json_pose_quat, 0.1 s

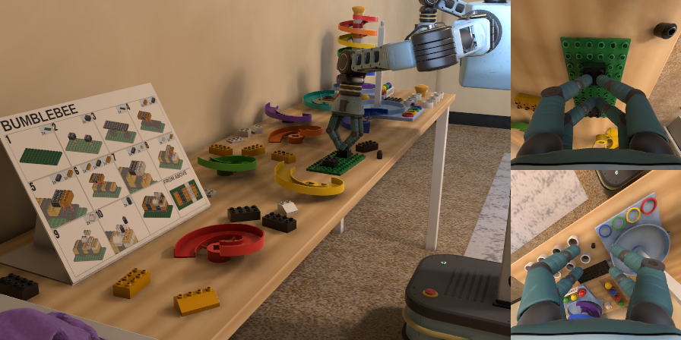R 309 -391 195, 0 1 -100, 50 87 1, 40, tips 19 -29 131, 19 28 131, -19 28 131, -19 -28 131. L 366 366 48, 4 17 -98, -100 5 -3, 5, tips 18 8 131, 19 -13 132, -19 -6 130, -19 5 130. Base. Camera -135 1959 492, 41 -86 -30, -90 -43 0
{"right": {"position": [0.309, -0.391, 0.195], "rotation": [0.001, -0.259, -0.966, -0.003], "gripper": 0.040, "thumb": [0.019, -0.029, 0.131], "index": [0.019, 0.028, 0.131], "middle": [-0.019, 0.028, 0.131], "ring": [-0.019, -0.028, 0.131]}, "left": {"position": [0.366, 0.366, 0.048], "rotation": [0.072, -0.686, 0.722, 0.049], "gripper": 0.005, "thumb": [0.018, 0.008, 0.131], "index": [0.019, -0.013, 0.132], "middle": [-0.019, -0.006, 0.130], "ring": [-0.019, 0.005, 0.130]}, "base": [0.000, 0.000, 0.000]}

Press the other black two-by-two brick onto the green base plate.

{"right": {"position": [0.310, -0.390, 0.194], "rotation": [0.001, -0.259, -0.966, -0.002], "gripper": 0.041}, "left": {"position": [0.366, 0.368, 0.039], "rotation": [0.071, -0.686, 0.722, 0.050], "gripper": 0.000, "thumb": [0.018, -0.006, 0.124], "index": [0.019, 0.010, 0.120], "middle": [-0.019, 0.012, 0.120], "ring": [-0.019, -0.013, 0.120]}}
